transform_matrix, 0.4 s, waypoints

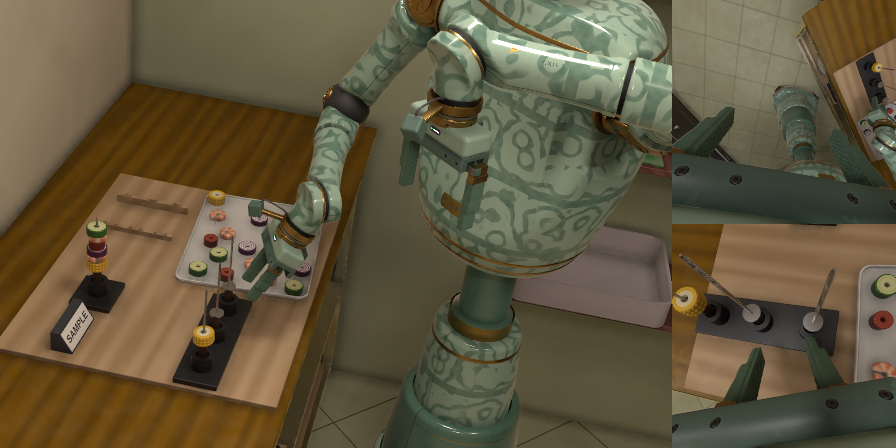R 383 -228 115, 47 -21 -86, -42 -91 0, 48. L 410 211 560, 0 0 -100, 0 -100 0, 110. Base. Camera 1271 1033 1254, -54 -64 -54, -80 58 12
right matrix: 0.779 -0.416 0.469 0.383 -0.359 -0.909 -0.211 -0.228 0.514 -0.004 -0.858 0.115; gripper: 0.048
left matrix: 1.000 0.000 -0.001 0.410 0.000 -1.000 -0.001 0.211 -0.001 0.001 -1.000 0.560; gripper: 0.110
base: 0.000 0.000 0.000

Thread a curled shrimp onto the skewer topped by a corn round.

right matrix: 0.855 -0.197 0.479 0.269 -0.177 -0.980 -0.087 -0.326 0.487 -0.011 -0.874 0.067
left matrix: 1.000 0.000 -0.001 0.410 0.000 -1.000 0.000 0.211 -0.001 0.000 -1.000 0.560
